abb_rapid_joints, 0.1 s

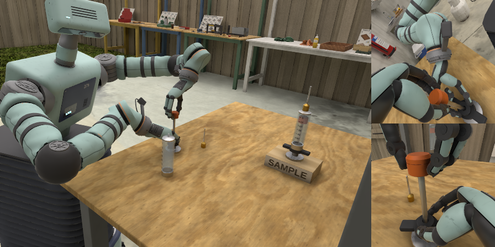R joints 84 56 -66 134 51 -85 159, 512 -6 40, 19 70 -69, 97 -26 0, 13, tips 16 21 104, 16 56 106, 5 38 53. L joints 104 45 -55 88 145 -96 -12, 513 1 136, 0 1 -100, 32 95 1, 26, tips 15 -20 105, 20 -58 105, 5 -59 105. Torso joints 112. Base. Camera 769 -837 480, -23 89 -39, 96 27 5
T_ROB_R: MoveAbsJ [83.7,55.5,-66.5,133.5,51.4,-85.0,159.0], vmax, fine, tool0;
T_ROB_R: g_MoveTo 12.8;
T_ROB_R: Set_thumb [16.0,21.5,104.2];
T_ROB_R: Set_index [16.2,56.0,105.8];
T_ROB_R: Set_middle [5.4,37.7,53.1];
T_ROB_L: MoveAbsJ [103.6,45.1,-55.4,88.2,145.3,-96.0,-11.6], vmax, fine, tool0;
T_ROB_L: g_MoveTo 25.8;
T_ROB_L: Set_thumb [14.5,-20.3,104.5];
T_ROB_L: Set_index [20.0,-58.5,105.0];
T_ROB_L: Set_middle [4.8,-58.9,105.4];
Set_torso [112.4];
Set_base [0.0,0.0,0.0];

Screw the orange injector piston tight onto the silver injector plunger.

T_ROB_R: MoveAbsJ [83.5,55.3,-66.7,133.3,51.2,-84.9,158.9], vmax, fine, tool0;
T_ROB_R: g_MoveTo 0.0;
T_ROB_R: Set_thumb [15.1,41.6,97.7];
T_ROB_R: Set_index [16.6,33.9,96.9];
T_ROB_R: Set_middle [5.4,37.7,53.0];
T_ROB_L: MoveAbsJ [105.6,52.8,-59.9,101.8,125.5,-78.5,16.9], vmax, fine, tool0;
T_ROB_L: g_MoveTo 34.7;
T_ROB_L: Set_thumb [13.4,-15.1,104.5];
T_ROB_L: Set_index [20.0,-62.4,105.0];
T_ROB_L: Set_middle [4.8,-62.9,105.4];
Set_base [0.0,-0.1,0.0];
